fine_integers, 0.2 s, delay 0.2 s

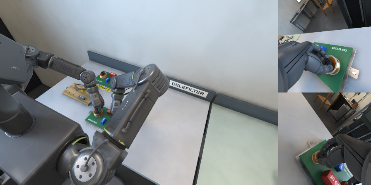R 378 -70 55, 1 -1 -100, -94 -35 -1, 19, tips 12 24 104, 20 55 105, 5 56 105, -8 34 48, -18 34 44. L 360 73 56, 0 0 -100, 55 83 0, 19, tips 17 -24 104, 20 -55 105, 5 -55 105, -8 -34 48, -18 -34 44. Base. Camera 20 -361 731, 62 30 -72, 46 -89 2
37768,-7015,5542,-25802,17911,-176,1932,1198,2366,10428,1964,5537,10483,483,5577,10502,-794,3418,4848,-1787,3373,4375,36014,7251,5578,9049,30063,65,1870,1671,-2358,10424,2013,-5472,10506,507,-5503,10469,-844,-3402,4808,-1790,-3412,4370,0,0,0

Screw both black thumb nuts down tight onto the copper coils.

37948,-7135,5594,-19530,24573,-72,458,1897,5836,8726,1717,3909,9881,473,3899,9707,-895,3518,4748,-1764,3398,4339,36247,7290,5643,17341,26247,133,306,1271,-5658,8924,1708,-3699,9898,493,-3973,9756,-881,-3434,4765,-1790,-3512,4270,-12,14,1
